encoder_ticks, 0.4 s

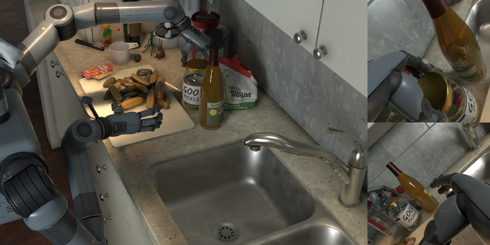R joints 21 13 -61 131 -40 -80 134, 457 88 1075, 61 77 -21, 79 -62 0, 96, tips 17 -24 116, 30 118 116, 6 119 118, -19 119 114. L joints 102 60 -94 63 125 -57 -20, 736 245 1074, -1 -1 -100, -79 62 0, 74, tips 17 -1 124, 28 -91 125, 6 -92 125, -14 -43 56. Torso joints 599. Camera -5 -1255 2075, 33 73 -60, 91 -41 1
2291,2198,1350,3539,1593,1140,3577,96,17,-24,116,30,118,116,6,119,118,-19,119,114,3206,2732,982,2766,3465,1405,1824,74,17,-1,124,28,-91,125,6,-92,125,-14,-43,56,599

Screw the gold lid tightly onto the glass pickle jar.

2292,2197,1350,3538,1594,1140,3576,96,17,-25,116,30,119,116,6,120,117,-20,119,114,3201,2731,981,2766,3465,1406,1822,77,17,0,124,28,-92,125,6,-94,125,-13,-43,56,599
